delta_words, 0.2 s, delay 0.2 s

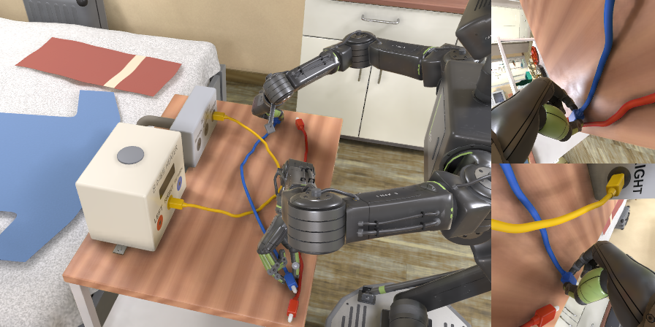R 95 951 1280, 50 74 45, -84 30 44, 5, tips 15 32 124, 16 61 125, 6 44 72, -10 40 63, -21 39 58. L 96 953 703, 40 71 -58, 92 -30 26, 5, tips 15 -32 124, 16 -61 125, 6 -44 72, -10 -40 64, -21 -39 57. Base. Camera 1809, 0 66 75, 100 0 0

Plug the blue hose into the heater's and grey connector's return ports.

R up 28 close 5t502523492i504478491m500500495r500500496l501501497 L up 28 close 5t502477491i504522491m500500495r500500496l501499497 B500500500
